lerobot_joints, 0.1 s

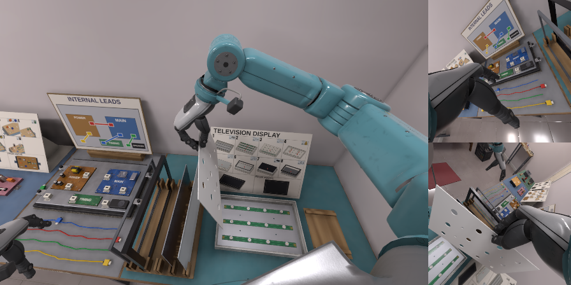R joints 76 36 -63 107 84 -86 -5, 417 -104 419, -5 -21 -98, 30 93 -21, 0, tips 15 39 124, 24 51 125, 7 51 125. L joints -10 43 4 127 32 -74 23, 375 347 246, 0 0 -100, -100 0 0, 96, tips 15 12 123, 21 -106 124, 4 -106 125. Torso joints 509. Base. Head -20 45. Camera 97 -28 750, 67 -24 -70, -35 -94 0
{"right_j1.pos": 76.4, "right_j2.pos": 35.7, "right_j3.pos": -62.8, "right_j4.pos": 107.3, "right_j5.pos": 84.4, "right_j6.pos": -86.1, "right_j7.pos": -4.7, "right_grip.pos": 0, "right_thumb_x.pos": 15.2, "right_thumb_y.pos": 39.5, "right_thumb_z.pos": 124.0, "right_index_x.pos": 24.1, "right_index_y.pos": 50.5, "right_index_z.pos": 125.1, "right_middle_x.pos": 6.5, "right_middle_y.pos": 50.8, "right_middle_z.pos": 124.9, "left_j1.pos": -9.9, "left_j2.pos": 43.3, "left_j3.pos": 4.4, "left_j4.pos": 127.3, "left_j5.pos": 32.2, "left_j6.pos": -74.3, "left_j7.pos": 22.7, "left_grip.pos": 100, "left_thumb_x.pos": 15.1, "left_thumb_y.pos": 11.9, "left_thumb_z.pos": 123.1, "left_index_x.pos": 21.2, "left_index_y.pos": -105.6, "left_index_z.pos": 124.3, "left_middle_x.pos": 4.1, "left_middle_y.pos": -106.2, "left_middle_z.pos": 125.3, "t1.pos": 509.5, "forward.pos": 0.0, "left.pos": 0.0, "turn_left.pos": 0.0, "pan.pos": -20.2, "tilt.pos": 44.8}

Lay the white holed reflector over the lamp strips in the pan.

{"right_j1.pos": 74.3, "right_j2.pos": 38.8, "right_j3.pos": -67.0, "right_j4.pos": 111.4, "right_j5.pos": 83.1, "right_j6.pos": -90.2, "right_j7.pos": -10.6, "right_grip.pos": 0, "right_thumb_x.pos": 17.2, "right_thumb_y.pos": 57.8, "right_thumb_z.pos": 117.0, "right_index_x.pos": 21.4, "right_index_y.pos": 41.8, "right_index_z.pos": 121.4, "right_middle_x.pos": 5.4, "right_middle_y.pos": 41.9, "right_middle_z.pos": 120.1, "left_j1.pos": -9.9, "left_j2.pos": 43.3, "left_j3.pos": 4.4, "left_j4.pos": 127.2, "left_j5.pos": 32.2, "left_j6.pos": -74.3, "left_j7.pos": 22.7, "left_grip.pos": 100, "left_thumb_x.pos": 15.1, "left_thumb_y.pos": 11.9, "left_thumb_z.pos": 123.1, "left_index_x.pos": 21.2, "left_index_y.pos": -105.6, "left_index_z.pos": 124.3, "left_middle_x.pos": 4.1, "left_middle_y.pos": -106.2, "left_middle_z.pos": 125.3, "t1.pos": 509.5, "forward.pos": -0.1, "left.pos": 0.0, "turn_left.pos": 0.0, "pan.pos": -20.1, "tilt.pos": 44.8}
